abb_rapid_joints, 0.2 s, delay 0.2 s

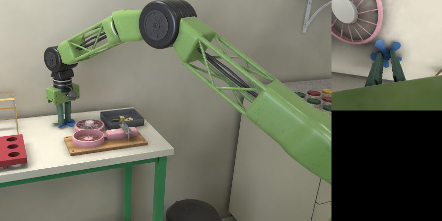R joints -5 57 60 0 63 5, 1094 81 828, 0 0 -100, 0 100 0, 20. Torso joints 523. Camera 47 851 1369, 57 -75 -35, -78 -62 5
MoveAbsJ [-4.5,57.3,59.6,-0.1,63.1,4.5], vmax, fine, tool0;
g_MoveTo 20.3;
Set_torso [522.5];

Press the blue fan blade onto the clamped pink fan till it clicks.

g_MoveTo 0.3;
